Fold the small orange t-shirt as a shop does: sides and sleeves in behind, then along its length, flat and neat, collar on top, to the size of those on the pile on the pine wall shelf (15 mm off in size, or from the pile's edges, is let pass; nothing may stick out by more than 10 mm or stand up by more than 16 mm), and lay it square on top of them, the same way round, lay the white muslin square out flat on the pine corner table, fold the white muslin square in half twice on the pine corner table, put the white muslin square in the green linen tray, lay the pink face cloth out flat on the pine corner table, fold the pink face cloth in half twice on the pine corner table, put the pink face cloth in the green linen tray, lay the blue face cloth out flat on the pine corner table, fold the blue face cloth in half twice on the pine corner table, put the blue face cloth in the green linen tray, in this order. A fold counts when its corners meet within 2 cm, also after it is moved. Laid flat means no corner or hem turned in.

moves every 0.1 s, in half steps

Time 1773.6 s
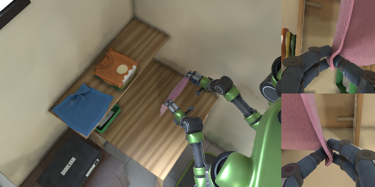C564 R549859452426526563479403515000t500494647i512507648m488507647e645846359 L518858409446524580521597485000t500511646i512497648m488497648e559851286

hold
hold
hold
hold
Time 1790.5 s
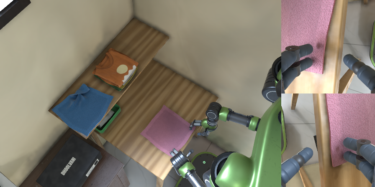C564 R562925393445583499428453551045t500468646i512531647m488531647e655845367 L533925355482583552572547449045t500532645i512469647m488469647e576846266

L499512503
hold
R504504499501500502500 L505504496501500502500
R507504496501500504500m500499500 L510502492501500504500
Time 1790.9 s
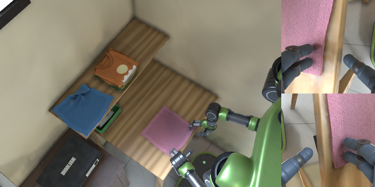C564 R562926393444583500428452551046t500468646i512531647m488532646e654845367 L533926355482583552572547449046t500532645i512469647m488469647e575846266

R510504492503500503500 L513502489503500503500m500501500
R512504492503500503500 L515502489504500505500
R516504490503500503500m500496500 L515502489504500505500
R516504490504500505500 L517502488504500505500m500503499
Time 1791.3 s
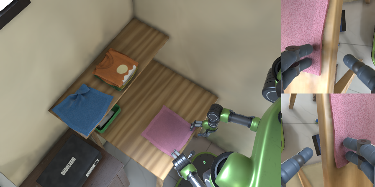C564 R564927393443582501430450550047t500468646i512531647m488534647e657844366 L535926354480582554571550450046t500532645i512469647m488468647e576845263

R515504489504500505500m500494500 L517502488504500505500
R513504489504500505500 L515502489504500505500
R515504489502500506500m500493500 L515502489504500505500m500503500
R514504491502500506500m500493499 L515502489504500505500
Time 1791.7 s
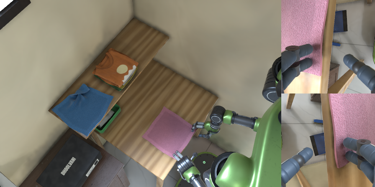C564 R565927391440580503431447549047t500468646i512531647m488533647e660842366 L537927352478580555569553451046t500532645i512469647m488469646e577843259

R516504490m500492499 L515502489504500505500
R514504491503500503500 L515502489504500505500
R512504492m500492499 L512502492
Rm500491499 L507500496
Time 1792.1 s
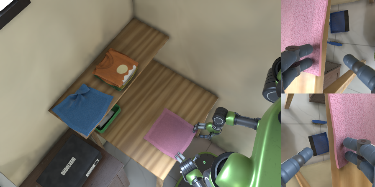C564 R567927390438578504433444548046t500468646i512531647m488533647e663841365 L540927350476578557568556452045t500532645i512469647m488469647e576842255

R505498496501500504500 L504496499503500501500
R503492497504500505500 L502490499503500503500
R504486499504500507500m500492498 L502484499504500507500
R504484499504500507500 L502482499505500509500m500501500
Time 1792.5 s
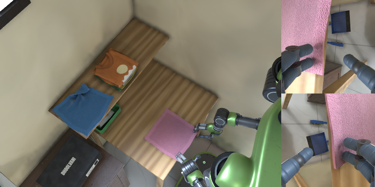C564 R568926390436577506434442547044t500468646i512531647m488527646e665840365 L540926350474577558567558453045t500532645i512469647m488471647e576841253

R504486501508500512500 L499488498509500514500m500499500
R506494504512500517500m500503501 L498496494512500517500
R508500506515500520500m500506501 L495502491515500520500
R509502508516500522500 L495504491516500522500m500499500
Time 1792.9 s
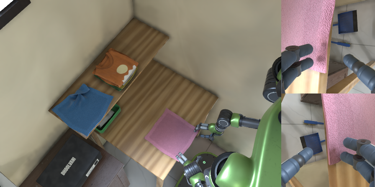C564 R568925390431571510439434544043t500468646i512531647m488526646e669837364 L540924350468572562562565456045t500532645i512469647m488470647e575839249

R509504508516500522500 L495506491516500522500
R509504508516500522500 L497506491515500520500
R506502506 L498504494511500515500
hold
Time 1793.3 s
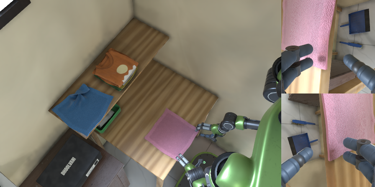C564 R569925391423562515447425538045t500468646i512531647m488530646e673835363 L539925348461562568554575462045t500532645i512469647m488470647e571837244

hold
R501500502501500502500
hold
hold
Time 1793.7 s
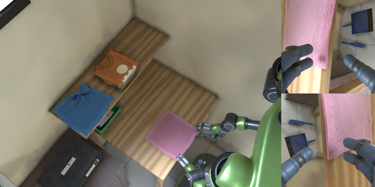C564 R570925392422561516448423537045t500468646i512531647m488530646e673834363 L539925348460561568553577463045t500532645i512469647m488470647e570837243

hold
R493502504 L491500505
R484502508 L482502510
R477502512 L475502515
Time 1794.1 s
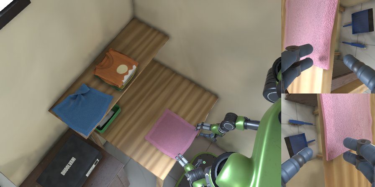C564 R569925392422561516448423537045t500468646i512531647m488530646e672835363 L538925349460561568553577463045t500532645i512469647m488470647e572837244

R473500513 L474502517
R473500513 L474502517
R475500513 L476500517
R482494510 L481494513
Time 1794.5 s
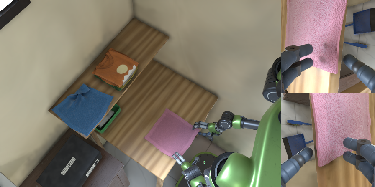C564 R565925394422561515448423537045t500468646i512531647m488530646e669837363 L534925351460561568553577463045t500532645i512469647m488470647e576839249

R489490506 L489488506
R495484504 L494484502
R496482501 L496482501
R498480501 L498482501
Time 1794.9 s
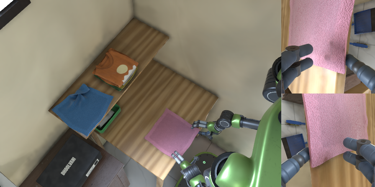C564 R563923395422561516448423537045t500468646i512531647m488530646e668837363 L532923352460561568553577463045t500532645i512469647m488470647e577839250

R498482501 L499480503
R499480503 L499480503
R497482503 L497480503
R497482503 L495480504
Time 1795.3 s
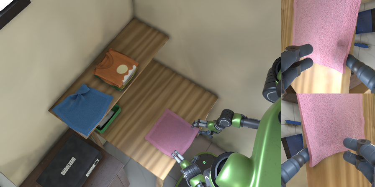C564 R563920395422561515448423537045t500468646i512531647m488530646e669837363 L532920353460561568553577463045t500532645i512469647m488470647e578839249

R496482501 L494482502
R496486501 L497486503
hold
Lt500499500
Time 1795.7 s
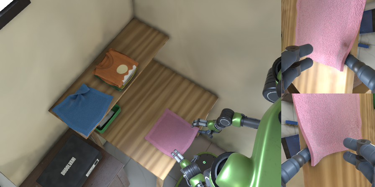C564 R563918395422561515448423537045t500468646i512531647m488530646e670836362 L532918353460561568553577463046t500533645i512469647m488470647e578838249

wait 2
R500502500t500501500i500496500m500497501 L502502499t500496500i500504500m500504500
R502504499i500495500m500496501 L503504497t500495500i500505500m500505500
R504506499i500495500m500495500 L503506497i500505500
R504506499i500495500m500494500 L503506497t500495500i500505500m500505500
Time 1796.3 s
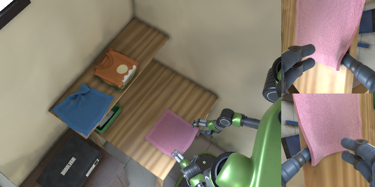C564 R563919395422561515448423537041t500469646i512527647m488527647e670836362 L532918353460561568553577463037t500528645i512473647m488474646e578838249

R505506496i500495500m500494500 L503506497t500495500i500505500m500505500
R503506497i500495500m500495500 L505506496t500495500i500505500m500505500
R505506496i500495500m500494500 Lt500495500i500505500m500505500
R504506499i500495500m500494500 L504506499t500495500i500505500m500505500
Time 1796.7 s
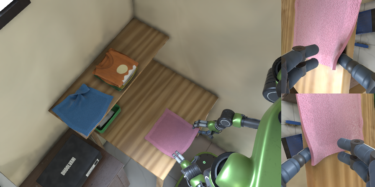C564 R563919395422561515448423537035t500469646i512521647m488521647e670836363 L533919352460561568553577463026t500522645i512479647m488479646e578838248

R505506496i500495500m500494500 L504506499t500495500i500505500m500505500
R505506496i500495500m500494500 L505506496t500495500i500505500m500505500
R505506496i500495500m500494500 L505506496t500495500i500505500m500505500
R504506499i500495500m500494500 L505506496t500495500i500505500m500505500
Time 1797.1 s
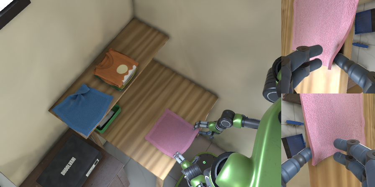C564 R564920394422561515448423537029t500469646i512516647m488514647e671836363 L533920352460561568553577463015t500516645i512484647m488485647e577838248

R504506499i500495500m500494500 L503506497t500495500i500505500m500505500
R503506497i500495500m500494500 L503506497t500495500i500505500m500505500
R505506496i500495500m500494500 L503508497t500495500i500505500m500505500
R505506496i500495500m500494500 L506506498t500495500i500505500m500505500
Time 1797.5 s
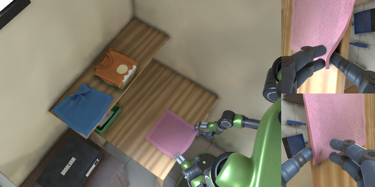C564 R565921394422560516448423537023t500469646i512510647m488507647e671836363 L534921351460561568553577463004t500511645i512489647m488490647e576838247

R506506498i500495500m500494500 L506506498t500495500i500506500m500505500
R504506499i500495500m500494500 L504504499t500495500i500506500m500505500
Ri500494500 L501504497t500494500i500506500m500506500
Ri500494500 Lt500498499i500507499m500507499
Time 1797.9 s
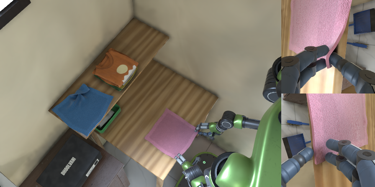C564 R565922393422561515448423537017t500469646i512505647m488501647e671836363 L534922351460561568553577463000t500509647i512493648m488492648e576838247

Rt500503499i500499499m500498499 Lt500495498i500505498m500505498
Rt500508498i500496497m500495497 Lt500489495i500510496m500509496
Rt500513497i500494496m500492495 Lt500483492i500512494m500512494
Rt500513496i500492496m500491495 Lt500482492i500514494m500513494
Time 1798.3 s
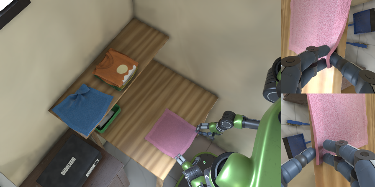C564 R566922393422561515448423537006t500475644i512500645m488497645e671836363 L535922351460561568553577463000t500509647i512494648m488494648e576838247

Rt500510497i500493497
Rt500507498 Lt500483492i500513494
Ri500496499
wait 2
Ri500496498
R500498500 L501498502
R498494501 L499494503
